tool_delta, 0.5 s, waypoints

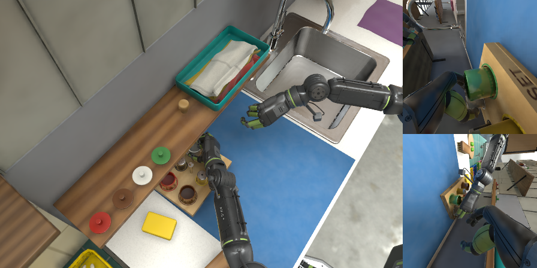R 162 862 542, -61 66 44, -58 0 -81, 43, tips 15 18 125, 24 75 125, 6 76 125, -10 40 66, -21 39 60. L -18 981 480, -70 58 41, -46 6 -88, 45, tips 15 -16 124, 23 -76 125, 6 -77 125, -10 -43 56, -22 -42 51. Base. Camera 1038, 0 88 48, 100 0 0

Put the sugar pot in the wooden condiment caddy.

R500500500500500500501t500500500i500500500m500500500r500500499l500500500 L502500500500500500519t501511500i500488500m500489500r500500503l500501504 B500500500
